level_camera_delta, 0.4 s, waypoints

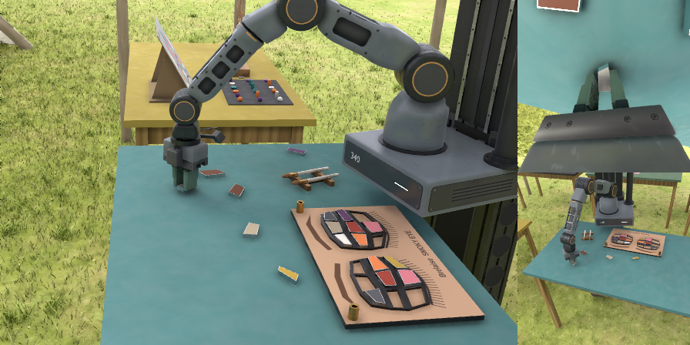R -143 619 1347, 0 100 0, 81 0 -59, 21. Base. Camera 1441, 2 40 92, 100 -5 0

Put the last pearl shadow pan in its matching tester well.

R525469477500495500479 B500500500
